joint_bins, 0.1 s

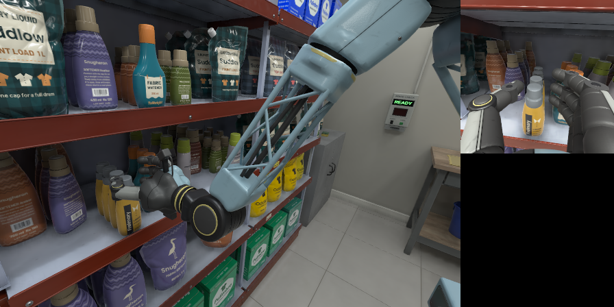R joints -3 31 10 122 19 -63 77, 868 84 182, 100 -9 -4, -9 -100 -1, 53, tips 0 -39 176, 30 36 178, 0 37 178, -30 37 178. Torso joints 543. Base. Camera 419 406 444, 44 -83 -35, -87 -49 6

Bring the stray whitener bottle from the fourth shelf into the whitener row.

129 118 128 132 132 133 126 88 128 128 128 128 128 128 128 128 128 128 128 128 128 128 128 128
